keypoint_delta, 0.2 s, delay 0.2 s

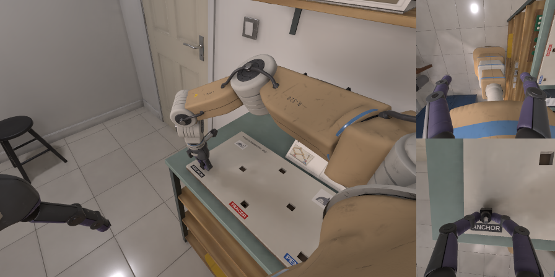R -18 593 510, 13 96 23, 65 10 -76, 17, tips 0 -17 146, 0 17 146. L -207 284 85, 0 100 0, 76 0 64, 126, tips 0 75 146, 0 -74 147. Base. Head -40 42. Camera 636, 0 67 74, 100 0 0

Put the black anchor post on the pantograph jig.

R499501497510502487492499509t500510496i500485494 L500500500 E500500
